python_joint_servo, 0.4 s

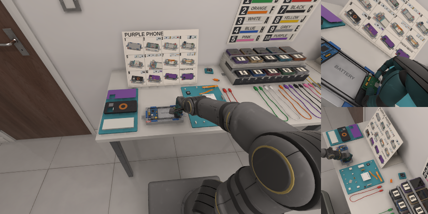R joints -53 -9 -52 134 -8 7 14, 460 33 32, 12 17 -98, 99 -7 11, 14, tips 14 21 91, 14 59 91, 6 38 56. Torso joints 385. Base. Head -5 48. Camera 18 152 556, 67 -6 -74, -9 -100 0
arm.servo_j([-0.931, -0.163, -0.909, 2.345, -0.148, 0.128, 0.241])
arm.gripper.move(0.014)
arm.move_thumb(0.014, 0.021, 0.091)
arm.move_index(0.014, 0.059, 0.091)
arm.move_middle(0.006, 0.038, 0.056)
torso.move(0.385)
base.move(0.000, 0.000, 0.000)
head.move(-0.086, 0.838)

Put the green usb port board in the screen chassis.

arm.servo_j([-0.908, -0.147, -0.883, 2.350, -0.153, 0.115, 0.261])
arm.gripper.move(0.010)
arm.move_thumb(0.014, 0.024, 0.090)
arm.move_index(0.014, 0.057, 0.091)
arm.move_middle(0.006, 0.037, 0.056)
head.move(-0.088, 0.837)
